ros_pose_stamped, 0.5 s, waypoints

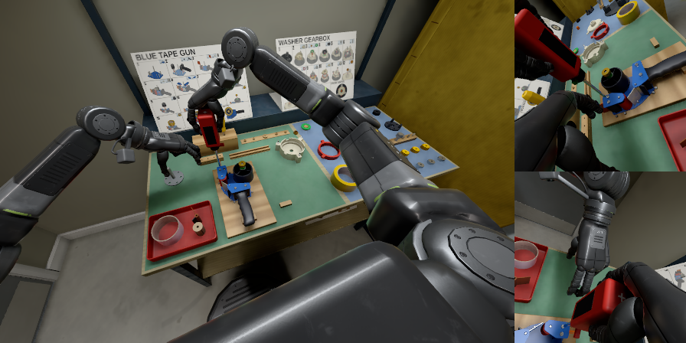R 502 -57 257, -7 2 -100, 41 91 -1, 35, tips 9 21 124, 23 70 125, 8 72 126, -11 44 55, -22 42 51. L 489 53 156, 0 0 -100, -19 98 0, 84, tips 15 3 125, 24 -97 126, 6 -97 125, -10 -40 66, -21 -39 60. Base. Head -22 51. Camera 69 -28 578, 58 -24 -78, -38 -93 0
right_pose: {position: {x: 0.5022, y: -0.0573, z: 0.2572}, orientation: {x: -0.212, y: -0.977, z: -0.002, w: 0.038}}
right_gripper: {position: 0.0346}
right_thumb: {thumb_x: 0.0088, thumb_y: 0.0213, thumb_z: 0.1237}
right_index: {index_x: 0.0230, index_y: 0.0695, index_z: 0.1253}
right_middle: {middle_x: 0.0084, middle_y: 0.0722, middle_z: 0.1256}
right_ring: {ring_x: -0.0105, ring_y: 0.0437, ring_z: 0.0555}
right_little: {little_x: -0.0220, little_y: 0.0418, little_z: 0.0506}
left_pose: {position: {x: 0.4885, y: 0.0530, z: 0.1559}, orientation: {x: 0.095, y: -0.995, z: 0.001, w: 0.001}}
left_gripper: {position: 0.0842}
left_thumb: {thumb_x: 0.0146, thumb_y: 0.0027, thumb_z: 0.1247}
left_index: {index_x: 0.0236, index_y: -0.0965, index_z: 0.1255}
left_middle: {middle_x: 0.0065, middle_y: -0.0965, middle_z: 0.1252}
left_ring: {ring_x: -0.0097, ring_y: -0.0401, ring_z: 0.0662}
left_little: {little_x: -0.0214, little_y: -0.0391, little_z: 0.0601}
base: {forward: 0.0000, left: 0.0000, turn_left: 0.000}
head: {pan: -0.388, tilt: 0.885}

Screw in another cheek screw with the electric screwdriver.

right_pose: {position: {x: 0.4247, y: -0.0849, z: 0.2560}, orientation: {x: -0.400, y: -0.916, z: -0.010, w: 0.025}}
right_gripper: {position: 0.0192}
right_thumb: {thumb_x: 0.0191, thumb_y: 0.0702, thumb_z: 0.1007}
right_index: {index_x: 0.0202, index_y: 0.0431, index_z: 0.1152}
right_middle: {middle_x: 0.0057, middle_y: 0.0461, middle_z: 0.1137}
right_ring: {ring_x: -0.0101, ring_y: 0.0429, ring_z: 0.0555}
right_little: {little_x: -0.0214, little_y: 0.0419, little_z: 0.0506}
left_pose: {position: {x: 0.4885, y: 0.0521, z: 0.1558}, orientation: {x: 0.099, y: -0.995, z: -0.001, w: 0.003}}
left_gripper: {position: 0.0844}
left_thumb: {thumb_x: 0.0145, thumb_y: 0.0029, thumb_z: 0.1246}
left_index: {index_x: 0.0235, index_y: -0.0965, index_z: 0.1256}
left_middle: {middle_x: 0.0065, middle_y: -0.0966, middle_z: 0.1252}
left_ring: {ring_x: -0.0106, ring_y: -0.0402, ring_z: 0.0657}
left_little: {little_x: -0.0212, little_y: -0.0392, little_z: 0.0602}
base: {forward: 0.0000, left: -0.0002, turn_left: 0.000}
